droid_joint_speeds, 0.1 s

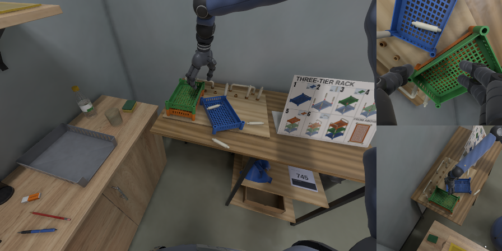R joints 119 22 -122 90 -65 20 35, 883 -108 192, 12 2 -99, -52 85 -5, 85, tips 0 -60 177, 15 47 178, -15 48 178. Torso joints 653. Base. Camera 138 -8 629, 69 -3 -72, -5 -100 0

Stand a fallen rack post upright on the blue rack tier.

[0.10, 0.08, -0.16, 0.08, 0.15, 0.11, -0.70, 0.57, 0.000, 0.033, 0.000, 0.000, -0.036, 0.000, 0.000, -0.036, 0.000, -0.002, 0.000, 0.000, 0.00]
